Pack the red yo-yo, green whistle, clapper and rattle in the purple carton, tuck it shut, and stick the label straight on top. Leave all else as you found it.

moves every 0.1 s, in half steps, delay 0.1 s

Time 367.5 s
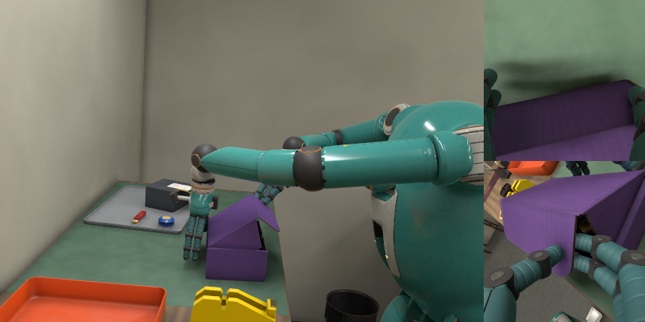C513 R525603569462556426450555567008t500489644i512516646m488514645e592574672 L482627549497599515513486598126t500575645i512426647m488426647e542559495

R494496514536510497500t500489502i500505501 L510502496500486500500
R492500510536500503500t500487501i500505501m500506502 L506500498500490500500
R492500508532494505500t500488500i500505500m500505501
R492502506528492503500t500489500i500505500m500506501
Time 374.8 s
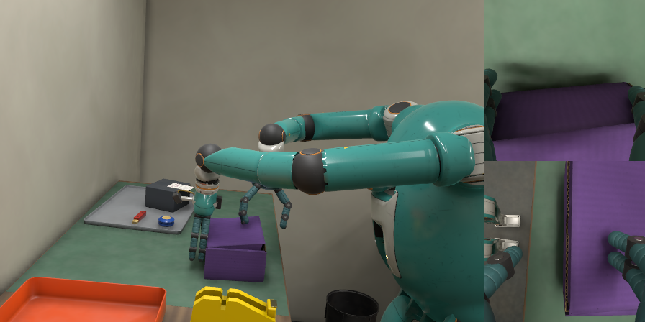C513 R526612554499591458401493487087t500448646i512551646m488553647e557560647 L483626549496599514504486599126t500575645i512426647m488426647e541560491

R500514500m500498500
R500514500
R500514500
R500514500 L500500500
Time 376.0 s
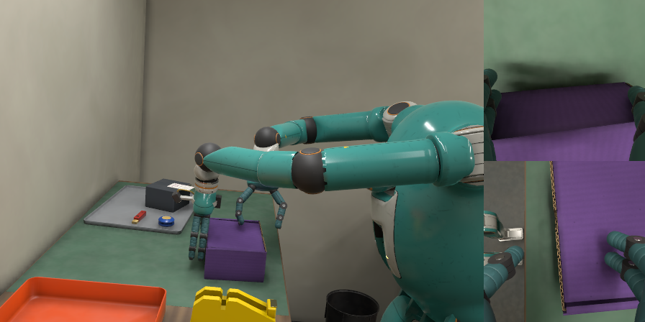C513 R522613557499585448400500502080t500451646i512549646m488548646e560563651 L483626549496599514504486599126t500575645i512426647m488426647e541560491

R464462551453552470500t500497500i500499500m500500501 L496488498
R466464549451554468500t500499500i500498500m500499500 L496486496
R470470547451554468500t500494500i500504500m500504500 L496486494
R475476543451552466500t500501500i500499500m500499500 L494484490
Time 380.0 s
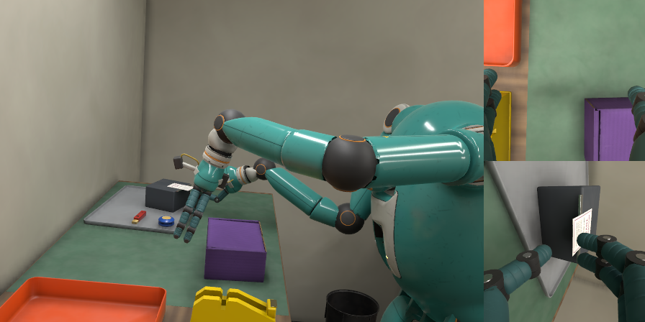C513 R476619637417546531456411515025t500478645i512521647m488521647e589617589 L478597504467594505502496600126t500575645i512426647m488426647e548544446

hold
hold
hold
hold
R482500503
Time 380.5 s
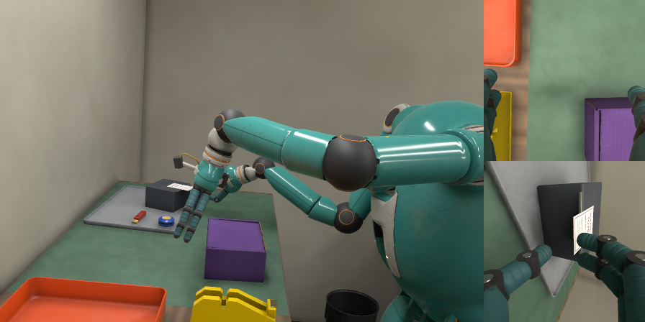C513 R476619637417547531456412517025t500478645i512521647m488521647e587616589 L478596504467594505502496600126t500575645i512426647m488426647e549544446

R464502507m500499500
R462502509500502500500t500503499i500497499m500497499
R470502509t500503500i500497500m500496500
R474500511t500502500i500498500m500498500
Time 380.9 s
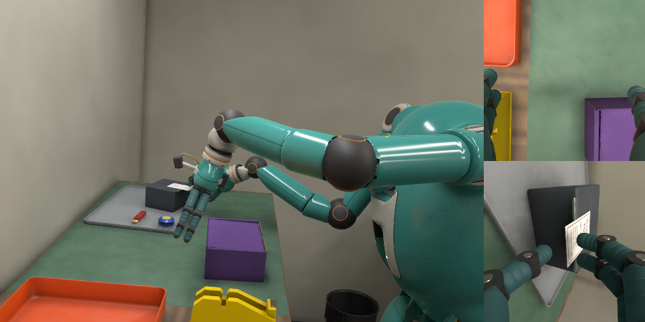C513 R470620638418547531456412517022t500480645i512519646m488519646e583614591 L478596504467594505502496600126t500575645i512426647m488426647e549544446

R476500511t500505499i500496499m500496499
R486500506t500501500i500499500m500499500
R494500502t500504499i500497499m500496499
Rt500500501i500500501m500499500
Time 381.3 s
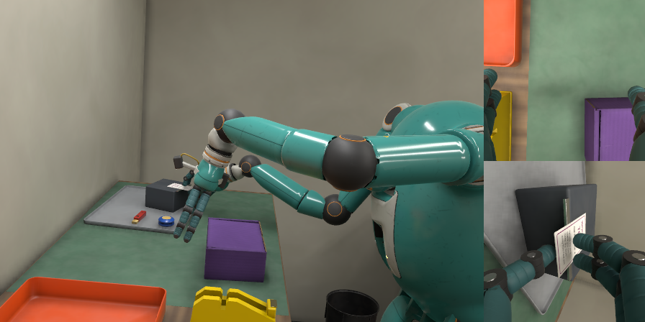C513 R466619640418547532456412517016t500483645i512517646m488516646e579612593 L478596504467594505502496600126t500575645i512426647m488426647e549544446

Rt500504499i500497499m500497499
Rt500503501i500497501m500497501
Rt500503501i500496501m500497501
Rt500503501i500497501m500497501
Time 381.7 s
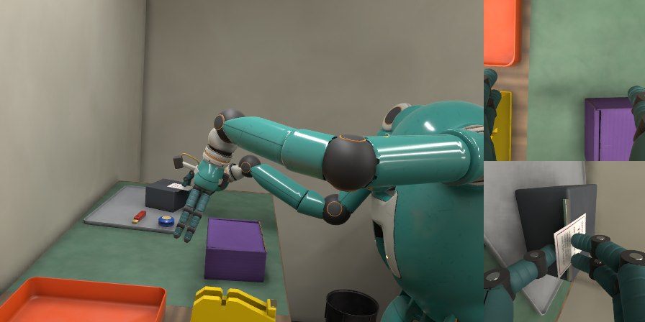C513 R466620640418547532456412517010t500486645i512514646m488513646e579612593 L478596504467594505502496600126t500575645i512426647m488426647e549544446

Rt500504500i500495500m500495500
Rt500505500i500494500m500494500
Rt500505500i500494500m500494500
Rt500505500i500494500m500495500
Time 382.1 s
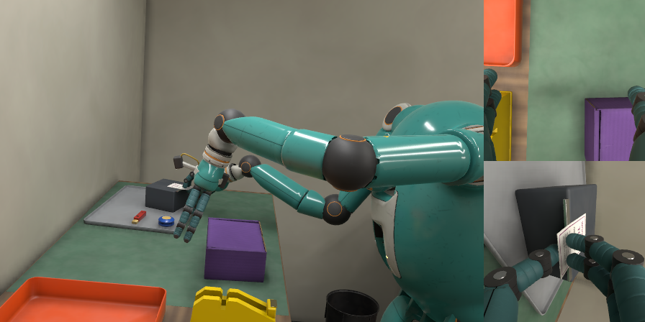C513 R466620640418547532456412517001t500491646i512509647m488509647e579612593 L478596504467594505502496600126t500575645i512426647m488426647e549544446

R500500500t500503498i500497498m500497498
Rt500506496i500495497m500494497
Rt500510494i500492495m500492495
Rt500509495m500492496
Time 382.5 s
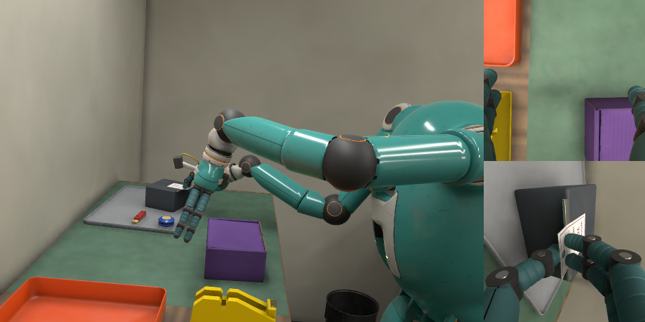C513 R466619640418547532456412517000t500493645i512508647m488507647e579612593 L478596504467594505502496600126t500575645i512426647m488426647e549544446

Rt500509496m500491496
Ri500492497
hold
R502500498
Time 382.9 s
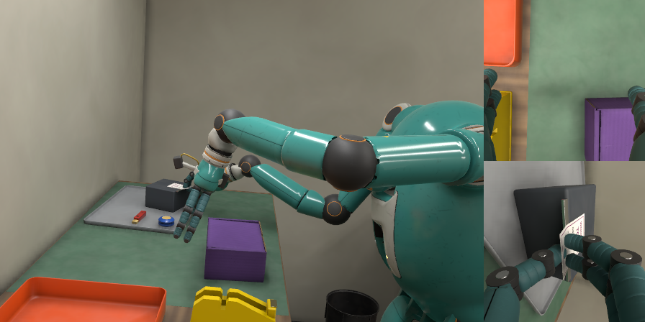C513 R466619640418547532456412517000t500494644i512507646m488507646e579612594 L478597504467594505502496600126t500575645i512426647m488426647e549544446

R502486498
R502470498t500506497i500494497m500493497
R504452498t500502499i500498499m500498499
R504444498t500498500i500502500m500502500
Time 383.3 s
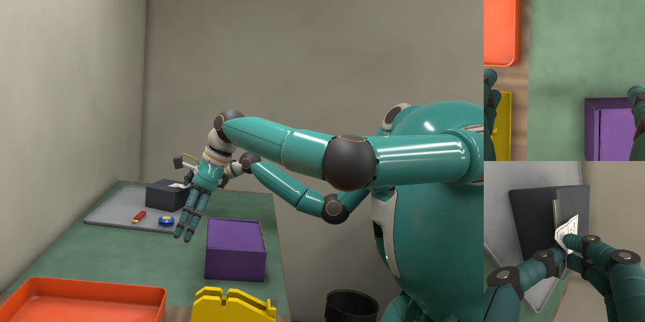C513 R466615640418547531456412517000t500494644i512507646m488506646e578612593 L478597504467594505502496600126t500575645i512426647m488426647e549544446

R506442494500492500500t500497500i500503500m500503500e488490500
R511448484500482500500t500498500
R519468461500468500500
R528488435500452500500
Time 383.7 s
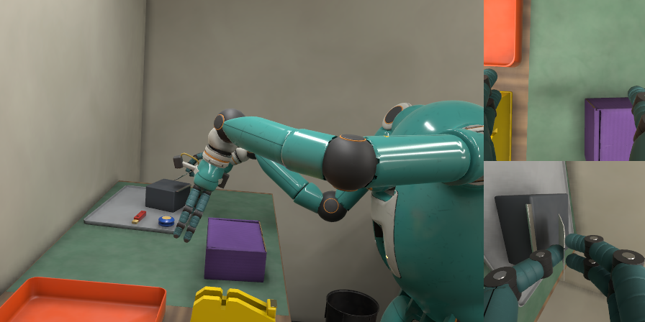C513 R468604637415547524455412513000t500492644i512509646m488509646e576610594 L478596504467594505502496600126t500575645i512426647m488426647e549544446

R532498425500444500500
R530500423500440500500
R528502425500440498500
R528504427500442498500
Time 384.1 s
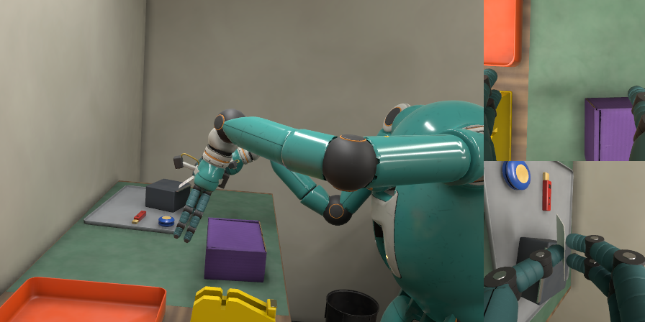C513 R474603620413547488453412493001t500492644i512510646m488509646e582615600 L478596504467594505502496600126t500575645i512426647m488426647e549544446

R528502427500442500500e501500530
R528502429500440498500e493496526
R526500427500440498500
R526500427500442498500
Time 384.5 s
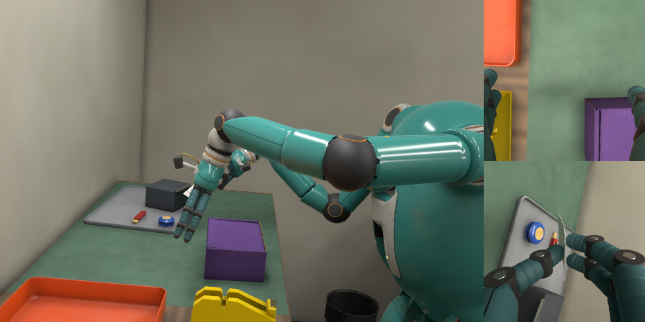C513 R481603603426548453460412474001t500492644i512510646m488509646e583615607 L478596504467594505502496600126t500575645i512426647m488426647e549544446

R528500427500442500500
R528500427500442500500
R530500425502442498500t500499501
R533498419502440498500
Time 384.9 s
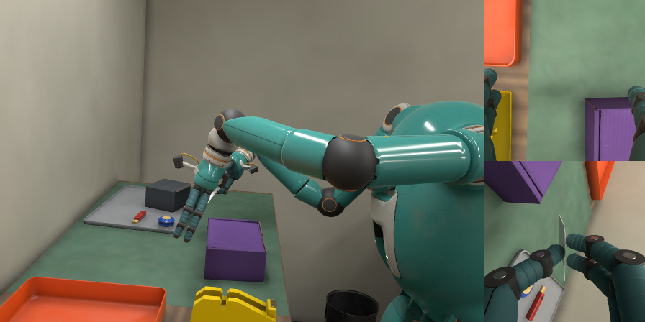C513 R488603587452548426475412459001t500492644i512510646m488509646e578612611 L478596504467594505502496600126t500575645i512426647m488426647e549544446

R535498415502442498500e468472511
R537500411502444498500e469472521
R541502407502446498500e471472519
R543508407502452498500e474476503
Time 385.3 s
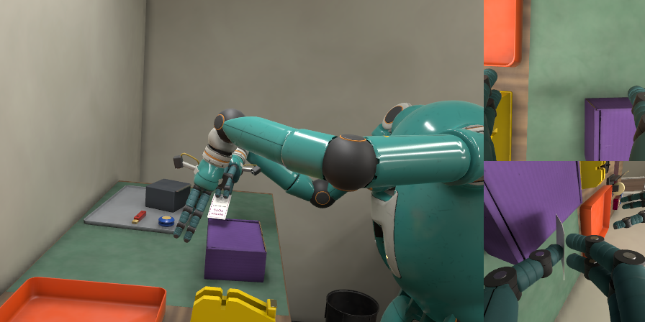C513 R497603568487550414494413451001t500491645i512510646m488509646e572606614 L478596504467594505502496600126t500575645i512426647m488426647e549544446

R537512419500462498500t500501499e480482499
R528522441502474498500e488490498
R515530468508486500500
R504528488516496503500
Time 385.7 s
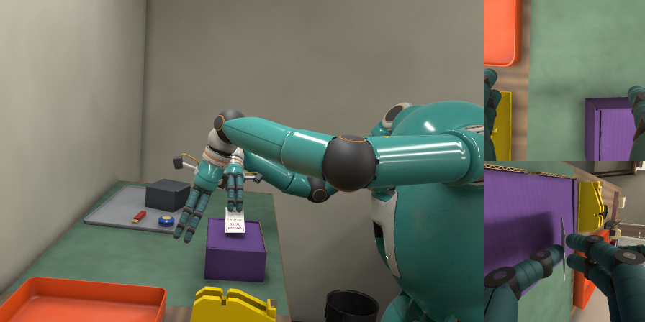C513 R505606552510551415506414449001t500492644i512510646m488509646e567603615 L478597504467594505502496600126t500575645i512426647m488426647e548544446

R500524498524500503500
R500518500530500503500
R500514500534500505500
R500510500534500505500
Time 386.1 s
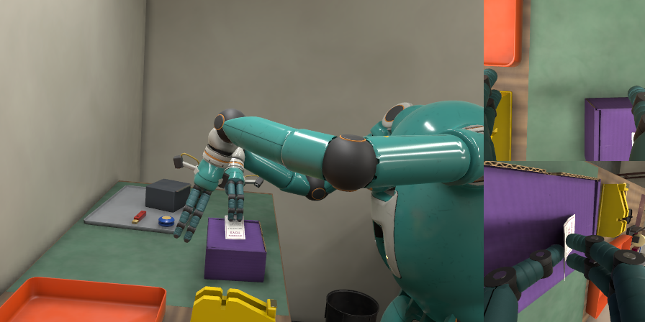C513 R505611552510567426509426434001t500492644i512510646m488509646e566601615 L478596504467594505502496600126t500575645i512426647m488426647e549544446

R500506498534500503500e480474507
R500506498530502503500e478470513
R498504500518500503500
hold
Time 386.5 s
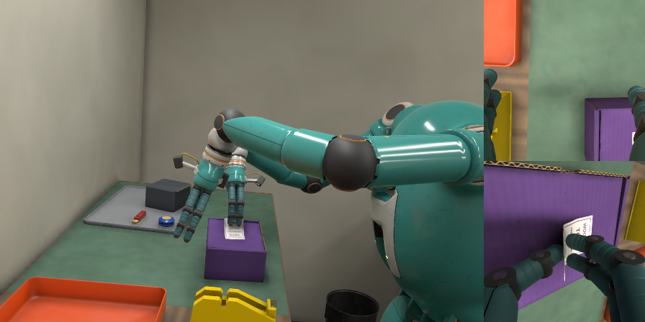C513 R505613552507582443510443419001t500492644i512510646m488509646e562596616 L478596504467594505502496600126t500575645i512426647m488426647e549544446

R500500500502500500500
hold
hold
hold
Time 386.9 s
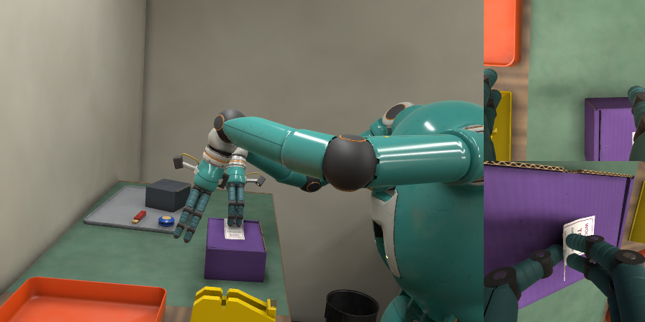C513 R505614552507583445511444418001t500492644i512510646m488509646e561595617 L478597504467594505502496600126t500575645i512426647m488426647e549544446

R500500500506504500500
R502502498514508500500
R502500496524506503500e484478503
R500502496530502503500t500499500e474462507
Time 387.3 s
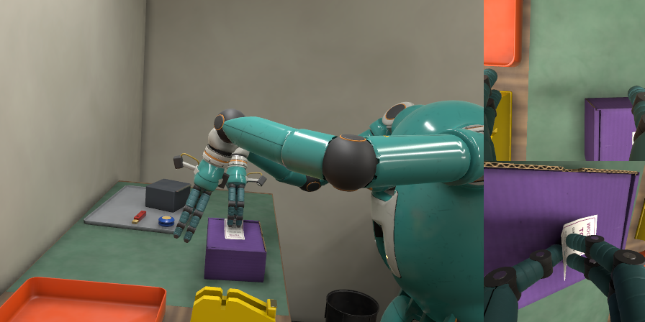C513 R505614552505587451508450414001t500492644i512510646m488509646e561594616 L478596504467594505502496600126t500575645i512426647m488426647e549544446

R498500498532500503500t500499501e468454505
R500500498534500503500e468452497
R500500496534502503500e468450491
R500498496534502503500e468448485
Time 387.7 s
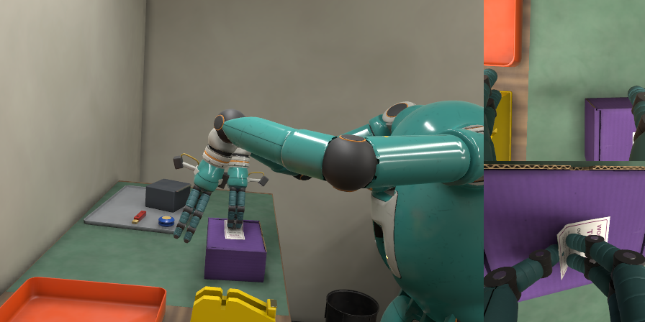C513 R506614551502596474509473404002t500491645i512510646m488509646e554585617 L478597504467594505502496600126t500575645i512426647m488426647e549544446

R500500496532500501500t500501500e471448479
R500500494532500501500e473448473
R500500494530500503500e477452471
R500504496528500503500t500501499e481458471
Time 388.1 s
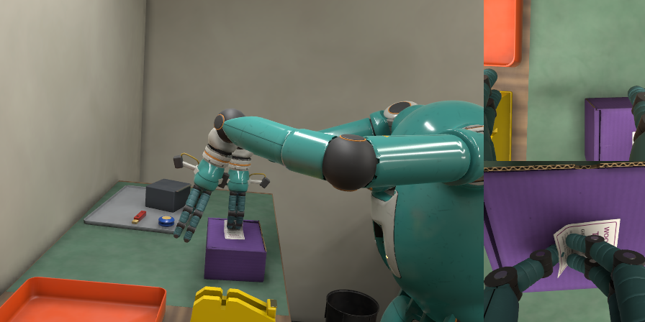C513 R505615551500600498509498400001t500491645i512510646m488509646e548574613 L478596504467594505502496600126t500575645i512426647m488426647e549544446

R500508498522500503500
R498510500514500500500e493480484
R500508500t500499500e496488494
R500508500
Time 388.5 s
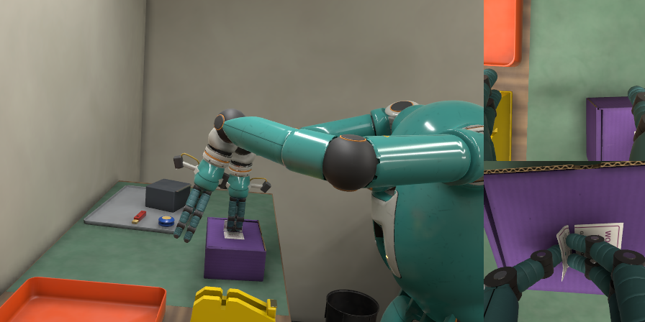C513 R505616551499599512509512401000t500493644i512510646m488510646e545567607 L478596504467594505502496600126t500575645i512426647m488426647e549544446

R500506500500500500500t500498501m500499500
R500506500
hold
Rt500498501
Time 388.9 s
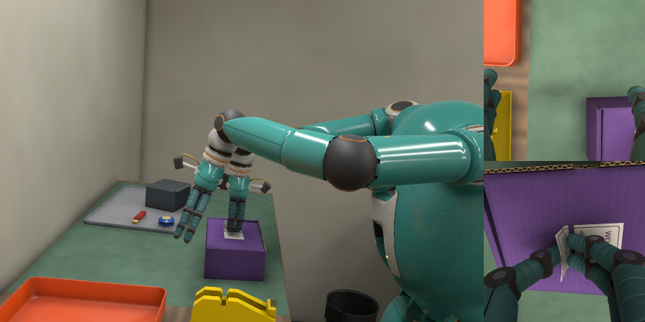C513 R505616551498599513509513401000t500492644i512510646m488509646e545567607 L478597504467594505502496600126t500575645i512426647m488426647e549544446

hold
R500508500t500498501m500500501e498498504
R500508502t500494501i500504500m500504501e498492506
R500508504m500505501e498492508
R500508508t500490501i500509501m500511501e500494508
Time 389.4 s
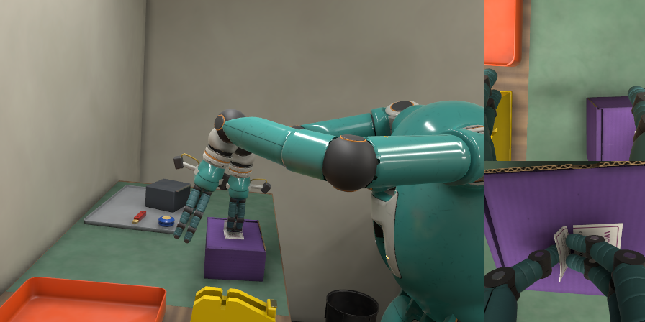C513 R505616551498599512509513401003t500489644i512510646m488509646e545565608 L478596504467594505502496600126t500575645i512426647m488426647e549544446

R500506508t500494501i500510502m500512502e500498508
R500506508t500494500i500512501m500514502
R500508504t500495500i500513501m500515502
R500508504t500496500i500513501m500514502
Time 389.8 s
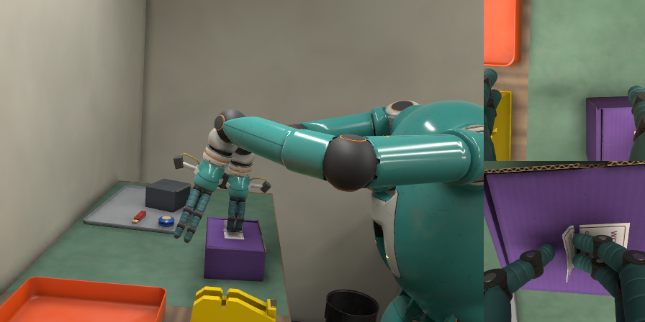C513 R505616552498599513509513401019t500481645i512517645m488516645e544564609 L478597504467594505502496600126t500575645i512426647m488426647e549544446

Ri500511502m500514502
R500508498i500510503m500513503
Ri500508503
hold
R500506496m500510503
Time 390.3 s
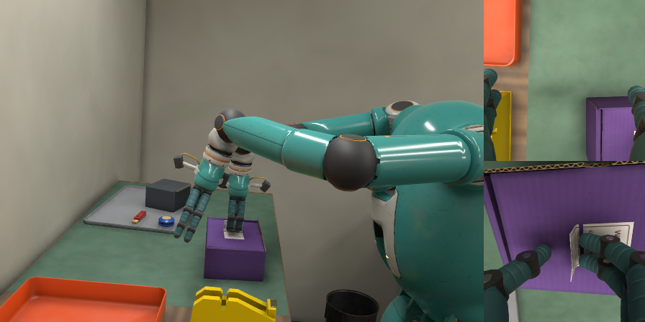C513 R505616553498599513509513401027t500478645i512523646m488522645e544564610 L478596504467594505502496600126t500575645i512426647m488426647e549544446

R502502494i500507503
R502494492m500509503
R502486492i500505502m500507503
R500484496i500500501m500503501e496482500
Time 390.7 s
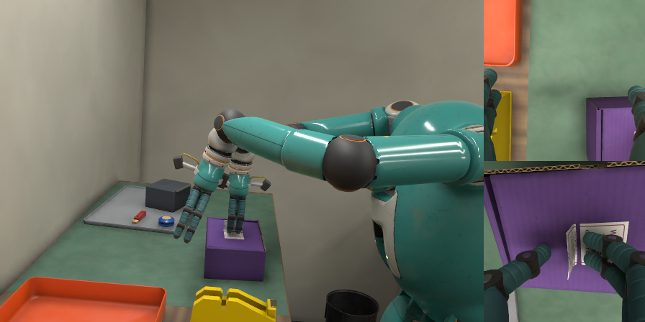C513 R505615552499599512509512401034t500478645i512528648m488529648e544564609 L478597504467594505502496600126t500575645i512426647m488426647e549544446

R500488498i500495499m500494499
Ri500493498m500491498
Rm500492498
hold
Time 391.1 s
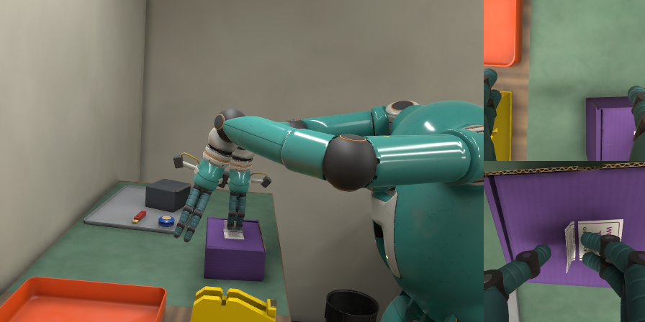C513 R505613552499599513509513401029t500478645i512523647m488525647e543561609 L478596504467594505502496600126t500575645i512426647m488426647e549544446

R498504504
R496508512
R495512520
R497510524
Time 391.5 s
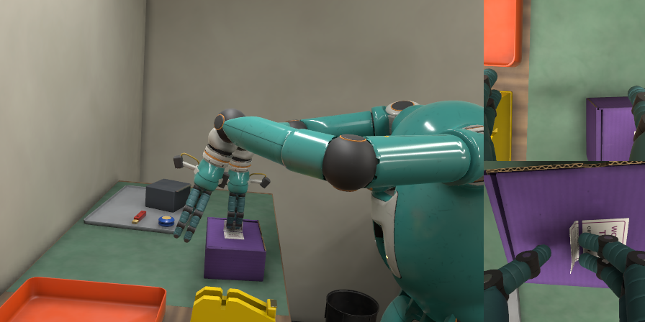C513 R505613553499599512509513401027t500478645i512522647m488522647e544561610 L478596504467594505502496600126t500575645i512426647m488426647e549544446

R497506526
R497504526
R499506522
R500510514
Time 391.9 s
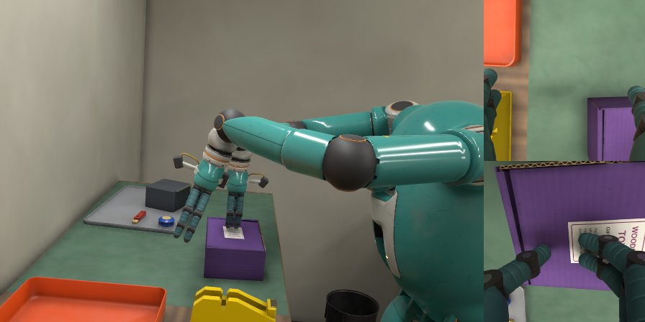C513 R504615559499599512509512401027t500478645i512522647m488522647e544562615 L478596504467594505502496600126t500575645i512426647m488426647e549544446

R500510506
R500508502
R500508498
R501506484
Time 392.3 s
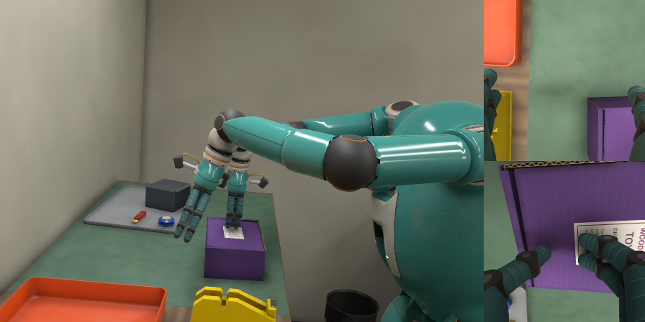C513 R504616560498599512509512401026t500478645i512521646m488521646e545563616 L478596504467594505502496600126t500575645i512426647m488426647e549544446

R503504470
R503502462 L500500500
R505502460i500503501
R505504458m500504502
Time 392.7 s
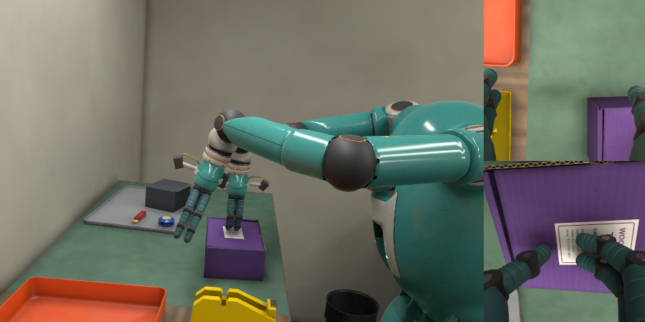C513 R505616554499599512509512401024t500478645i512520646m488519646e544563612 L478597504467594505502496600126t500575645i512426647m488426647e549544446

R503504460i500504501
R503504464
R503506472m500505502
R503506484i500504502m500506502
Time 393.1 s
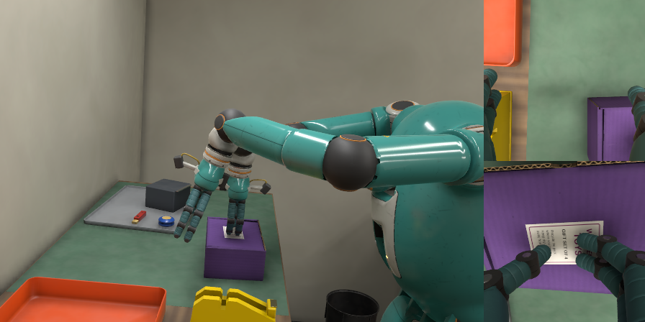C513 R505616546499599512509512401025t500478645i512520646m488519646e544563605 L478596504467594505502496600126t500575645i512426647m488426647e549544446

hold
Rm500507502
Ri500505502m500508502
R500500498
R500482500m500508502
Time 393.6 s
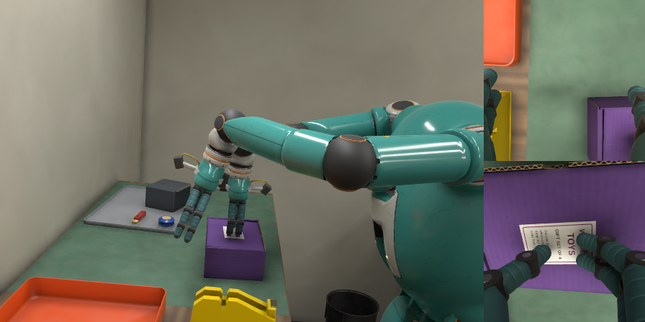C513 R505616545499599512509512401025t500478645i512520647m488520646e544563603 L478597504467594505502496600126t500575645i512426647m488426647e549544446

R500460510496500500500t500495500i500510501m500512501e493472520
R497440532486500500500i500504499m500504499e494456556
R496432556478500497500t500494500i500503499e501464584
R496430570474500497500t500492500i500504499m500502499
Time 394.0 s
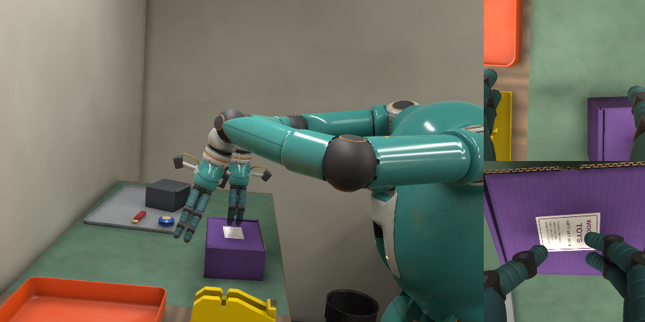C513 R505606550499600506509506401038t500474645i512528648m488530647e543557609 L478596504466594505502496600126t500575645i512426647m488426647e549544446

R496434576470500497500i500505499m500504499
R496432576470500497500t500490500i500509499m500509499
R496442564476500497500m500507500
R497468534488500498500i500505500
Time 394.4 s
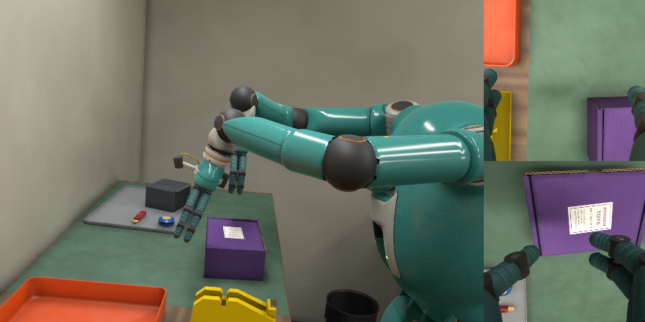C513 R504591565500599484508484402053t500464645i512534646m488535646e546554630 L478596504467594505502496600126t500575645i512426647m488426647e549544446

hold
hold
R500500500500500500500
hold
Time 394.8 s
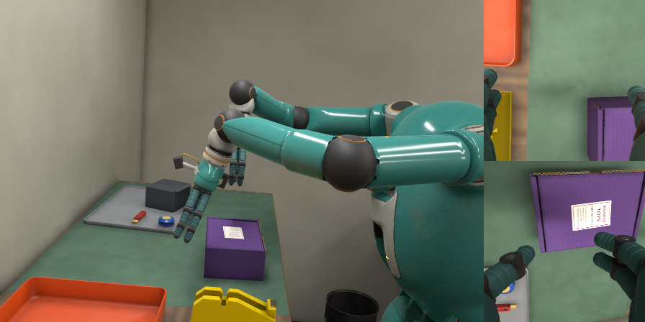C513 R504589567501598481508481402059t500461645i512537646m488538647e548553634 L478597504467594505502496600126t500575645i512426647m488426647e549544446

hold
hold
R500502498
hold
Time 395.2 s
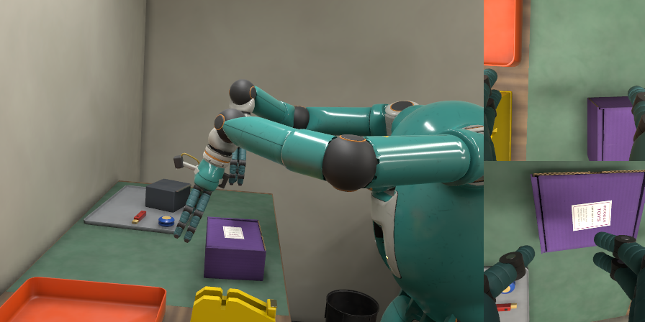C513 R504589568501598481508481402059t500461645i512537646m488538647e548553634 L478596504467594505502496600126t500575645i512426647m488426647e549544446

hold
hold
hold
hold
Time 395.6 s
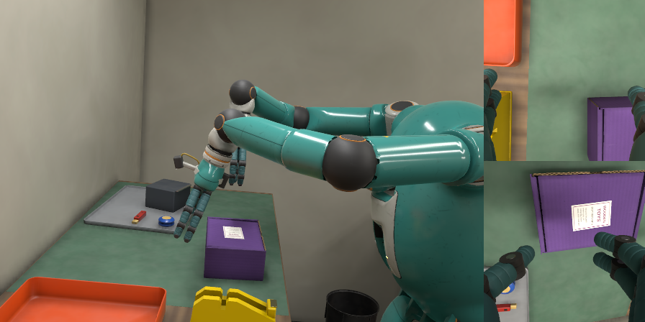C513 R504589567501598481508481402059t500461645i512537646m488538647e548553634 L478596504467594505502496600126t500575645i512426647m488426647e549544446

hold
hold
hold
hold
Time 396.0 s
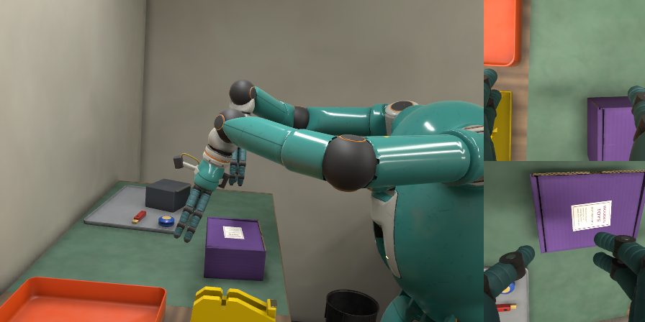C513 R504589567501598481508481402059t500461645i512537646m488538647e548553634 L478596504467594505502496600126t500575645i512426647m488426647e549544446

done
